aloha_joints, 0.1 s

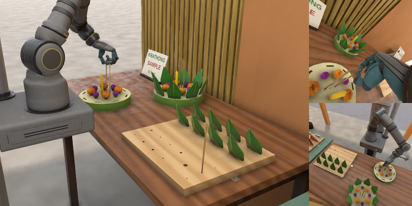R joints -15 34 50 106 111 -80 -45, 387 263 145, 9 -5 -99, 76 -64 10, 0, tips 15 30 91, 16 46 93, 6 37 58. Torso joints 558. Base. Camera -148 -1013 507, 48 80 -36, 86 -51 0
[-0.263, 0.600, 0.866, 1.854, 1.930, -1.402, -0.782, 0.00, 0.015, 0.030, 0.091, 0.016, 0.046, 0.093, 0.006, 0.037, 0.058, 0.558, 0.000, 0.000, 0.000]

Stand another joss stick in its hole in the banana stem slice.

[-0.263, 0.600, 0.866, 1.854, 1.930, -1.402, -0.782, 0.04, 0.014, 0.026, 0.091, 0.016, 0.051, 0.093, 0.006, 0.037, 0.058, 0.558, 0.000, 0.000, 0.000]
